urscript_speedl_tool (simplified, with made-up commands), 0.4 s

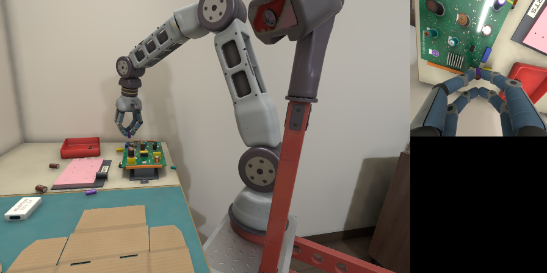R -297 235 862, -12 98 16, -79 0 -62, 8, tips 18 -13 146, 18 11 147, -18 6 146, -18 -6 146. Base. Camera 1129, 2 26 96, 100 -8 0

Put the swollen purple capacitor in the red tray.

speedl(in_tool([-0.074, 0.255, 0.027, 0.08, 0.00, 0.34]), a=5)
rq_move(255)
set_thumb([0.000, 0.000, 0.000])
set_index([0.000, 0.000, 0.000])
set_middle([0.000, 0.000, 0.000])
set_ring([0.000, 0.000, 0.000])
set_base([0.000, 0.000, 0.000])
